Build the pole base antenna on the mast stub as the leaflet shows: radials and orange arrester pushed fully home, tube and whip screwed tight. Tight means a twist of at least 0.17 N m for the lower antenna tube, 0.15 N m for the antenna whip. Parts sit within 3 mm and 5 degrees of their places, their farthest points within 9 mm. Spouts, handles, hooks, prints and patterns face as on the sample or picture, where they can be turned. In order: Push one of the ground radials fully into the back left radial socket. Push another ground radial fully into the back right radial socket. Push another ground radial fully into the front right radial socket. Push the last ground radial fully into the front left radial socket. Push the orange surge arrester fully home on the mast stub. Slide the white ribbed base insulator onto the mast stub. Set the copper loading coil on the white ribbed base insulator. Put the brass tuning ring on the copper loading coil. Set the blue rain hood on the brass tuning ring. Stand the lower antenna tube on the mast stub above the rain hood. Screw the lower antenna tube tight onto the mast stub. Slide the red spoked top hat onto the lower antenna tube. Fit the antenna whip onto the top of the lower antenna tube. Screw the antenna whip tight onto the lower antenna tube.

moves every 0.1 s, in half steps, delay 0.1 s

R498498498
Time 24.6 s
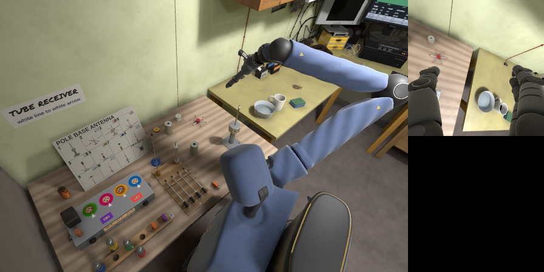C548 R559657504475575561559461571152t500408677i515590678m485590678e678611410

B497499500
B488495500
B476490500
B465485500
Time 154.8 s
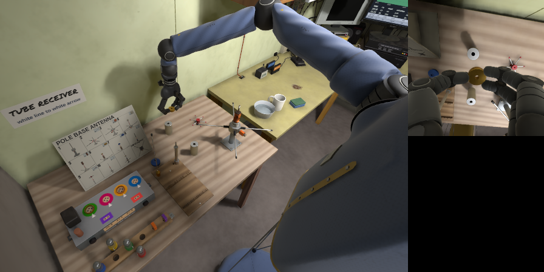C548 R474703479499600501570500572025t500475657i515523660m485522660e575575482

R608442473498502498500
R608440473498502498500
R610440473
R608442473498502498500
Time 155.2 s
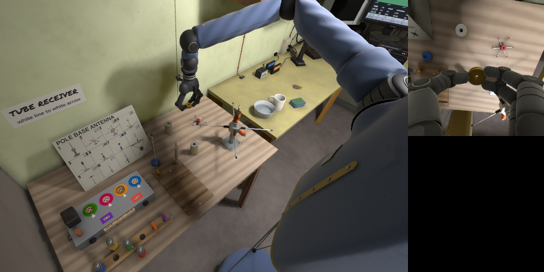C548 R497691474499600501571500571025t500475657i515523660m485522660e598567490

R606442473498504496500e596476511
R608444473e598478507
R608448473498502498500e606490505
R614454473498502498500e610498501
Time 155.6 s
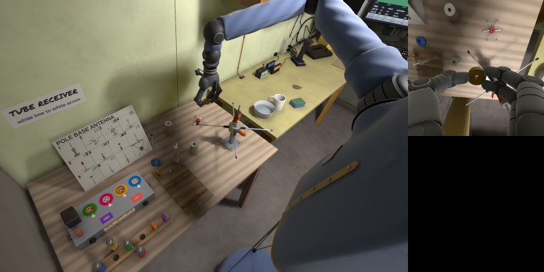C548 R521679469499600501572500569025t500475657i515523660m485522660e621562492

R616464471e610504497
R616478471498502496500e610514495
R614488471e610518491
R602504473498502498500e594510485
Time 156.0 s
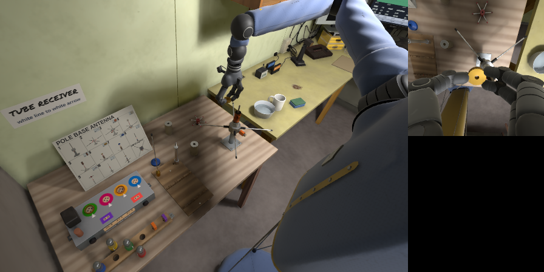C548 R546671463499600501573500568025t500475657i515523660m485522660e646562492

R584516477e578508485
R554524484500502498500
R528526490
R512518494
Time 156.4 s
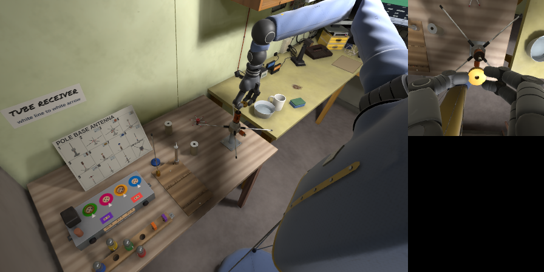C548 R564675459499600501574500568025t500475657i515523660m485522660e663564489

hold
Rt500505499i500493496
hold
hold
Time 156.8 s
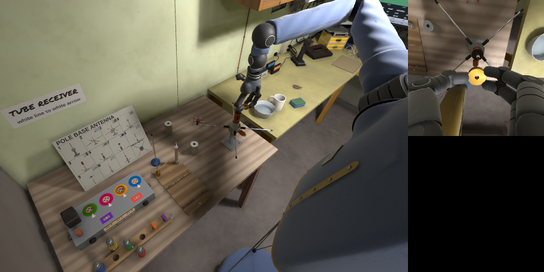C548 R565677459500600500574500567025t500475657i515523660m485522660e664566489

hold
hold
hold
hold
hold
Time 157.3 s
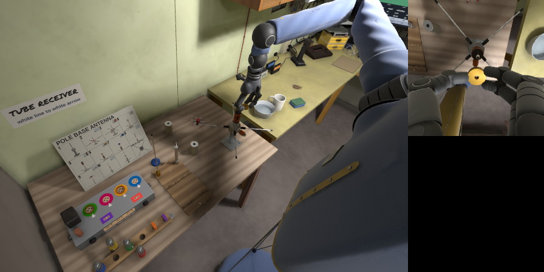C548 R565677459500600500574499567026t500475658i515523660m485522660e664566489

R500496496
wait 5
R490498506
R482498516
R478498522
R478500522
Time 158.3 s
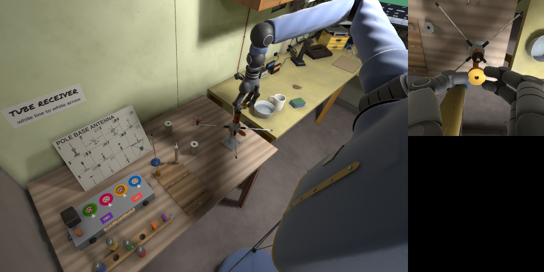C548 R563677461500600500574500567026t500475658i515523660m485522660e662565490

R482502516
R490504510
R496502502
R500498498502500502500
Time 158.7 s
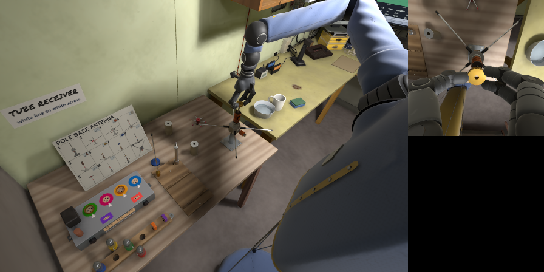C548 R559679465501600500574499567026t500475658i515523660m485522660e659565490

R500496496
hold
hold
R500500496
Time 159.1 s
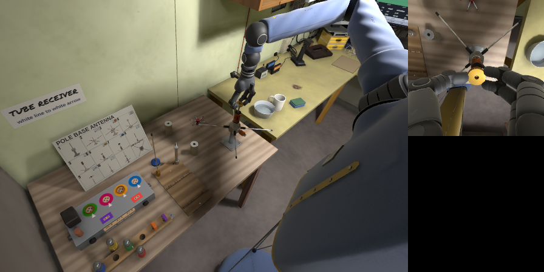C548 R559679466500600501574500567026t500475658i515523660m485522660e659566490

R500502496
R500504496
R502504494
R500496496
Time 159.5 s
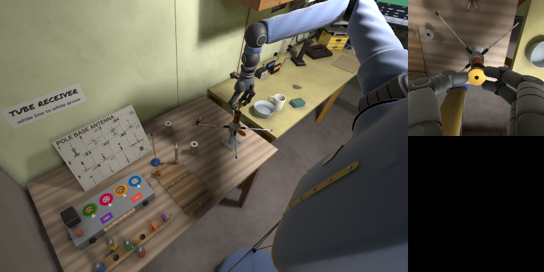C548 R559680466500600501574500567025t500475658i515523659m485522660e659566490

R500496496
hold
hold
hold
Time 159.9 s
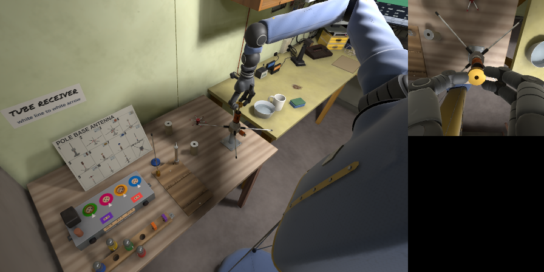C548 R559680465500600501574500567026t500475658i515523660m485522660e659566491

hold
R502496498
R502498500
R500498498
R496498496
R496498494
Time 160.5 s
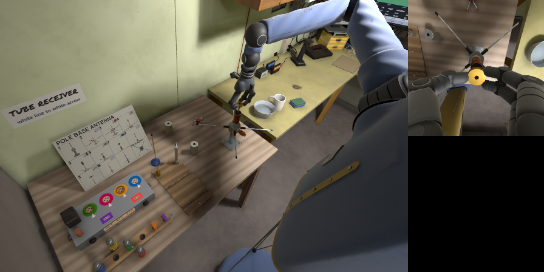C548 R559680466500600501574500567025t500475658i515523659m485522660e659566490

R498498494
R502498492
R504498494
R506498496
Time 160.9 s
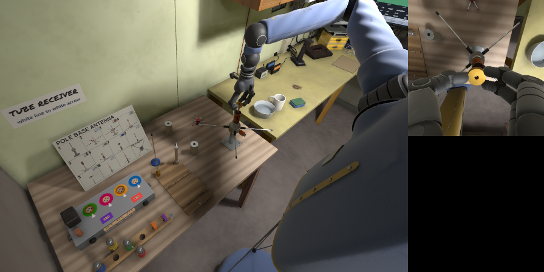C548 R559680465500600501574500567025t500475658i515523659m485522660e659566491

R504498498
R502498500
R500500500
R498498498
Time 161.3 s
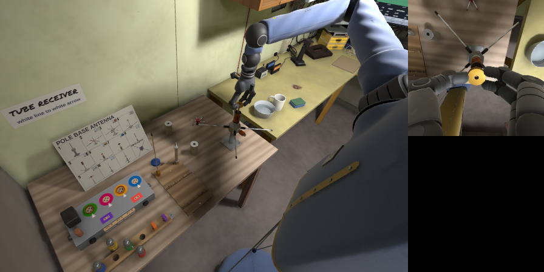C548 R560680465500600501574500567026t500475658i515523660m485522660e660566490

R496496496
hold
hold
R498496496
R498500496
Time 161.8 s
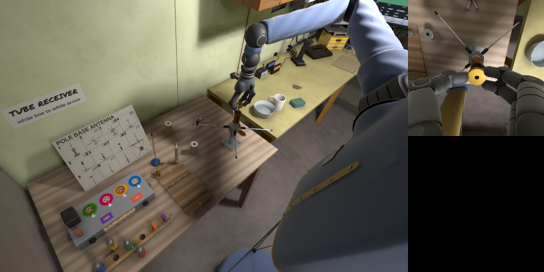C548 R559680466500600501574500567026t500475658i515524660m485523660e659567491

R498504496
hold
hold
R498496496500500500500
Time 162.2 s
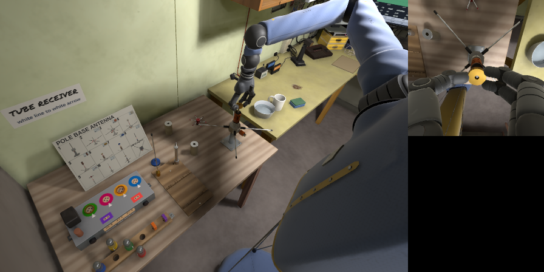C548 R559681465500600501574500567026t500475658i515524660m485523660e659567491

hold
R498498496
R498508496
R498520496
R498530496
R500534496i500493497m500493497
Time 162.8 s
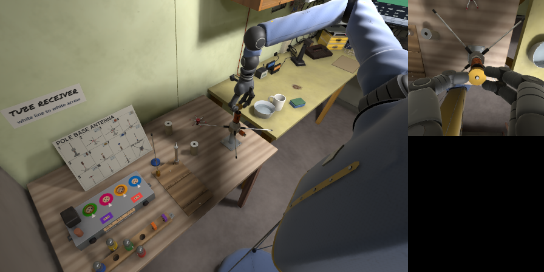C548 R559684465500600500574500567025t500475658i515524660m485523660e658568491

R500528496
R500518496
R500508496
hold
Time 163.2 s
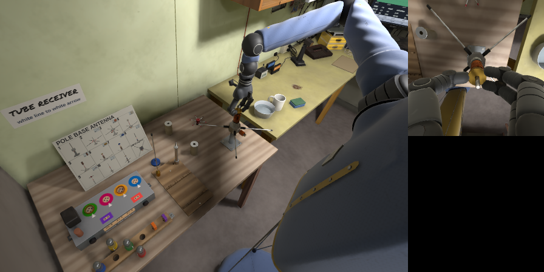C548 R559691465500600500574500567025t500475658i515524660m485522660e657571491

hold
hold
R500498496t500503499i500495498m500496498
R500500496t500501500i500498500m500498500
Rt500499500i500501500m500501500
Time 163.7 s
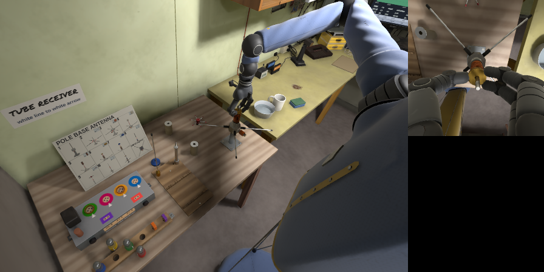C548 R559691466500600501574500567025t500475658i515524659m485522660e657571491

Rt500498500i500502500m500502500
Rt500497500i500504500m500504500
R500494496t500495500i500505500m500505500e502496498
R500472496t500490502i500512503m500514503e508488496
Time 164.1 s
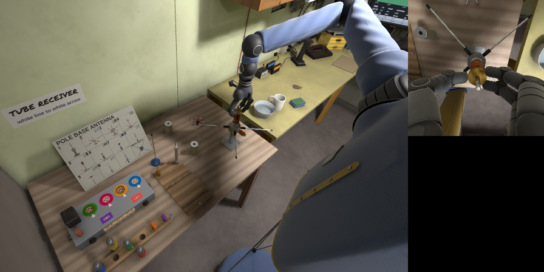C548 R559691465500600501574500567029t500473658i515526660m485524659e657571492

R498442496i500509502m500512503e512480494
R488414492t500494502i500505502m500507502
R472404488
R438444479500498498500
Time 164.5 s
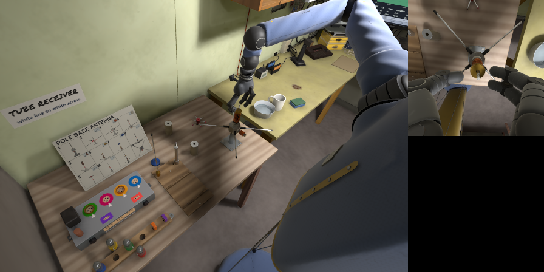C548 R558680465499600501574500567050t500464660i515536662m485536662e658566491

R404494471e390472511
R392538469500498498500e374488511
R398558469500496500500e384510507
R406564469e390526503
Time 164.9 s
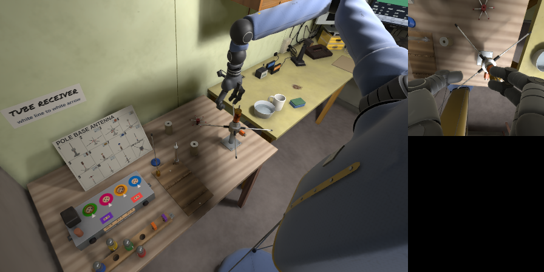C548 R540677460501600501573499568051t500463661i515536662m485536662e636560492

R408564469500498504500e396528499
R408564467500498504500
R406566467500496502500
R402566469
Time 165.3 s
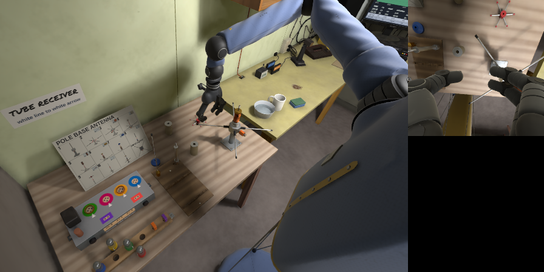C548 R522690455501600500572499570051t500463661i515536662m485536662e610564492

R402566471500498502500
R404568469e400542475
R406568469502496504500
R406566467
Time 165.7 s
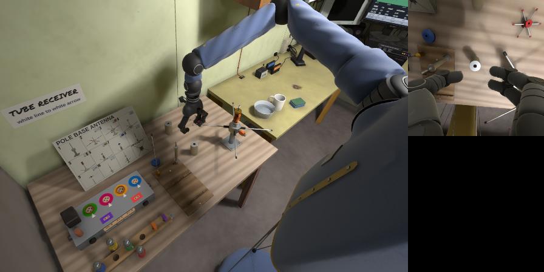C548 R498707448501600499570499571051t500463661i515536662m485536662e585573486

R406568463500498502500
R406568459500498502500
R408566457502496502500
R410566451
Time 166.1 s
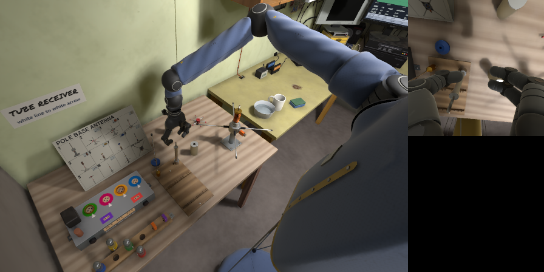C548 R477721440501600499569500573051t500463661i515536662m485536662e564584477

R416562449502498504500e418550443
R426556453500498504500
R438546459500498502500
R456536470502498502500
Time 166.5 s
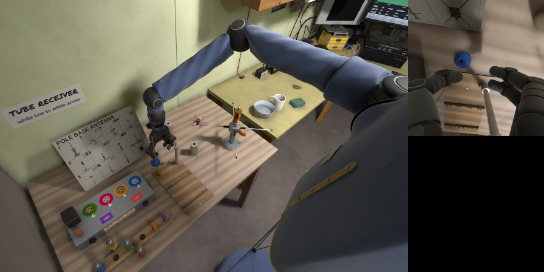C548 R458735430501600499567500574051t500463661i515536662m485536662e545594465

R470524478
R486510488
hold
hold
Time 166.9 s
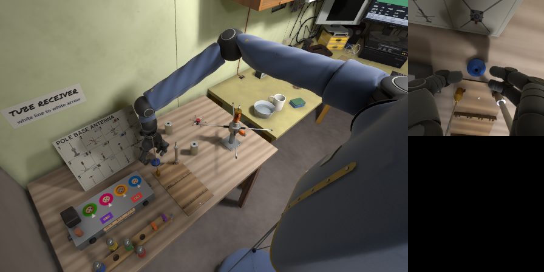C548 R451741425500600500567500575051t500463661i515536662m485536662e538599458

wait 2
R500498498
hold
R502498498
hold
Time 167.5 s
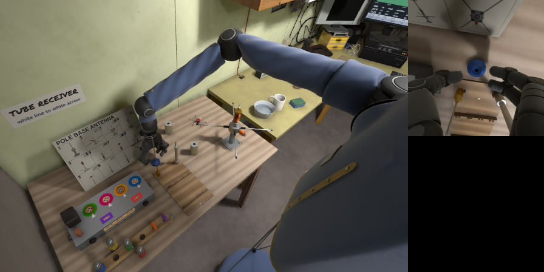C548 R451741425500600500567500575051t500463661i515536662m485536662e538599459

hold
hold
R500514498
R500530498500498500500
R502540498
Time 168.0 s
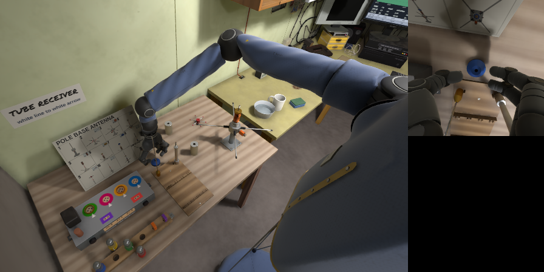C548 R451742426500600500567500575051t500463661i515536662m485536662e538600458

R500542498
R502536496
R500524498
R500510498
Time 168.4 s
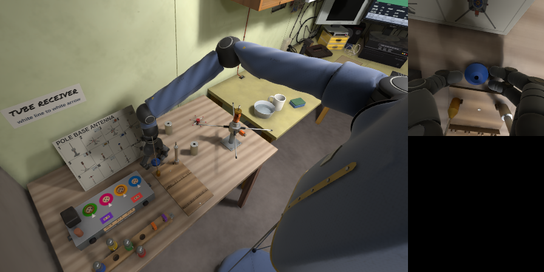C548 R451751425500600500566500575051t500463661i515536662m485536662e537606456

hold
hold
R500502496t500509498i500492498m500491498
Rt500513498i500488498m500487498
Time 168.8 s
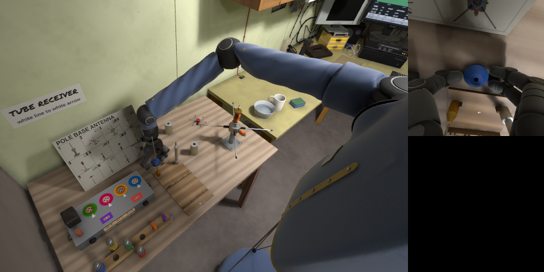C548 R451753426500600500566500575051t500463660i515536662m485536662e536607456

hold
R502498496t500503499i500498499m500499499
Rt500506497i500497498m500498498
Rt500509496i500494497m500495497
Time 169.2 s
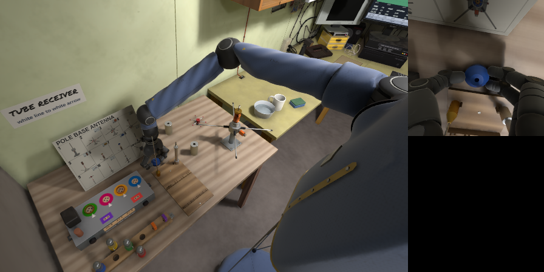C548 R451753426500600500566500575041t500468660i515531661m485531661e537607456

Ri500493497m500494497
hold
Rm500494498
hold
R502494498
R504470500
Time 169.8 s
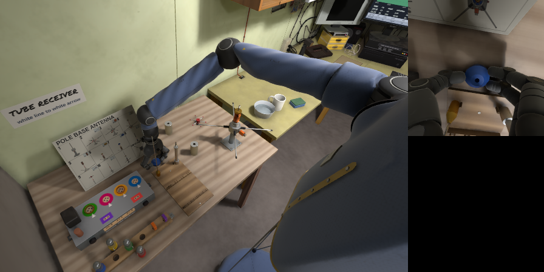C548 R451753426500600500566500575040t500468659i515531660m485531660e537607456

R510442502
R532420514500502500500
R558410524
R576410535
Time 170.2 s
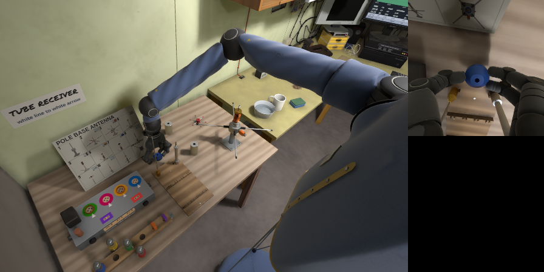C548 R456740428499600500567500575040t500468659i515531660m485531660e541600461

R586414539500502498500e574438557
R588418539500504498500e580440555
R588420539498504498500
R590420541
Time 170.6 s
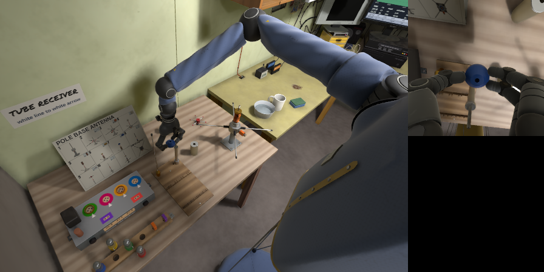C548 R474722436499600500568500573040t500468659i515531660m485531660e558585475

R590418541500502498500
R588420537500504498500
R588420539
R588420539500502496500e596454527
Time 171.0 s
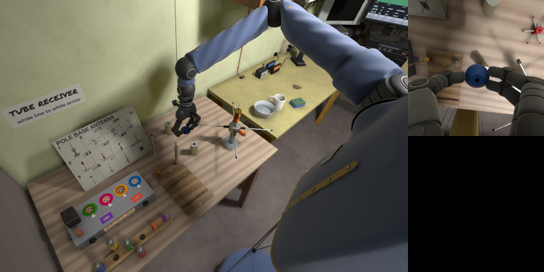C548 R494705445498600500569501572040t500468659i515531660m485531660e581574485

R590420541500502496500e602452523
R590420539500504498500e608458519
R590418539e612462515
R594420537
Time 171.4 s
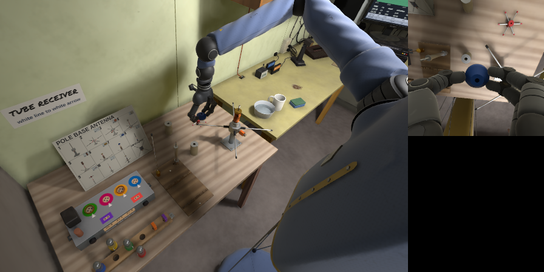C548 R513688455499600500571501571040t500468659i515531660m485531660e604564490

R596426533498502496500
R604440525498504496500
R612450515500504498500
R618468501500504498500e624506493
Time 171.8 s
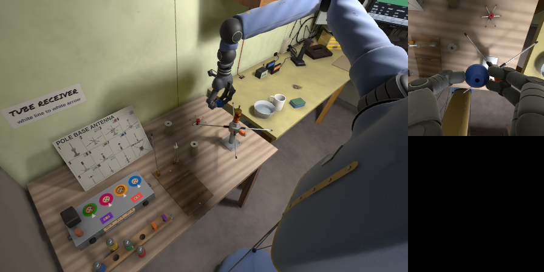C548 R535674461499600500572501569040t500468659i515531660m485531660e631559492

R618486489
R606502485500502496500
R586514485
R556526488500502498500
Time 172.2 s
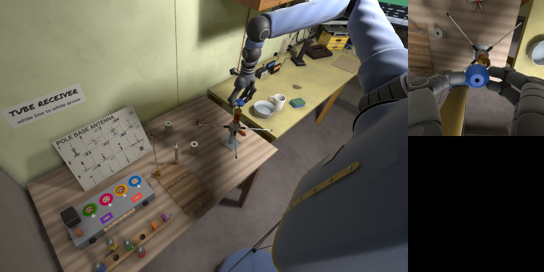C548 R557672460499600500573501568040t500468659i515531660m485531660e657563490

R530528492500502498500
R512518494
hold
hold
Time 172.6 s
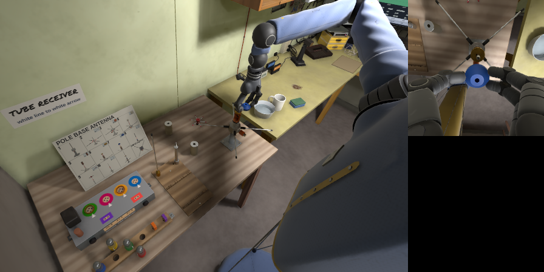C548 R565677459500600500574500567040t500468659i515531660m485531660e664567489

hold
hold
hold
hold
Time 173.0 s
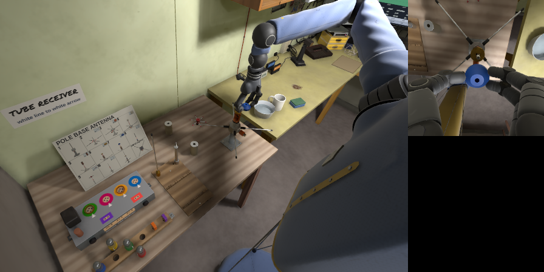C548 R565677459500600500574500567040t500468659i515531660m485531660e664567489

hold
hold
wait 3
R492496506
R482498516
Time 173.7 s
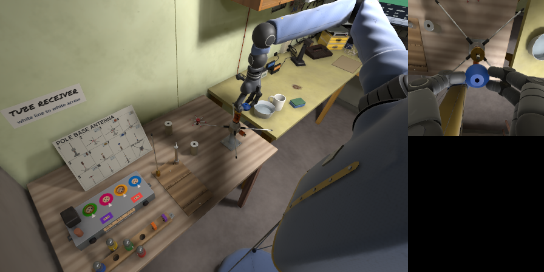C548 R565677459500600500574500567040t500468659i515531660m485531660e664567489

R478498520502500502500e496498502
R478498522e494494500
R484502516
R490506510502500502500
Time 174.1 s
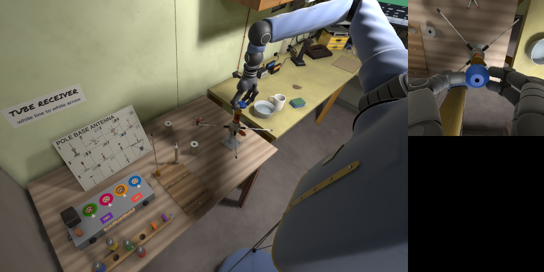C548 R561677464499600500574500567040t500468659i515531660m485531660e661566490

hold
Rt500509496
hold
hold
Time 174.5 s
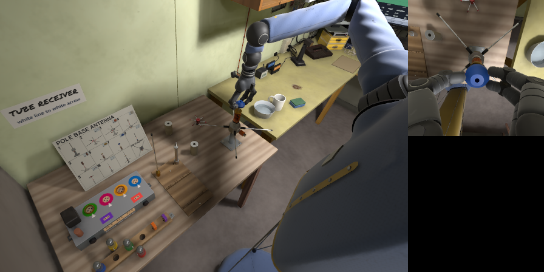C548 R559679466499600501574501567040t500469659i515531660m485531660e661566490

R498498496
R498500496
R500504496
R502504496
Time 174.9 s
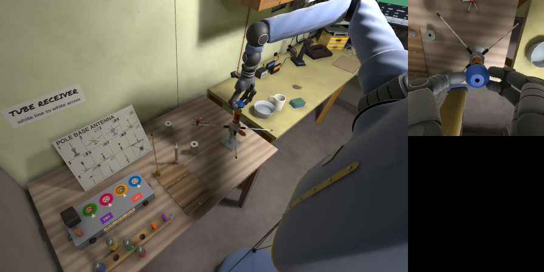C548 R559679465498600501574501567040t500469659i515532660m485531660e660566490

R502504496
R500506496
R500506496
hold
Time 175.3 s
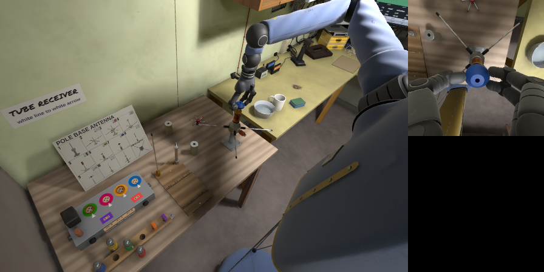C548 R559680465498600501574501567040t500469659i515532660m485531660e660567490

hold
hold
R500514496
R500528496
R500530496
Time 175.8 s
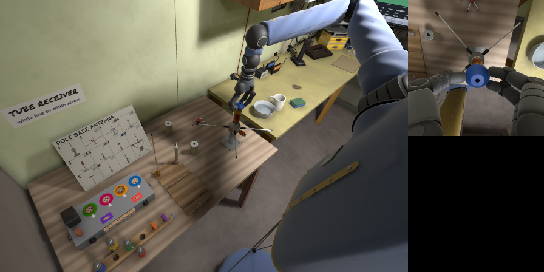C548 R559682465498600501574501567040t500469658i515532660m485531660e660568491

R500524496
R502512496
hold
hold
